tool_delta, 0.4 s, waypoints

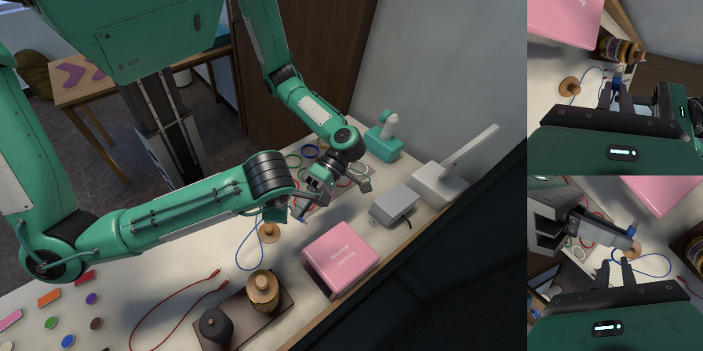R 15 505 315, 10 94 33, -8 34 -94, 22. L 56 516 295, -61 48 -63, -34 -88 -34, 15. Base. Camera 1479, -4 78 63, 100 5 0

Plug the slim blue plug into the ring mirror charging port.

R460467532491481444500 L500500500500500500486 B500500500
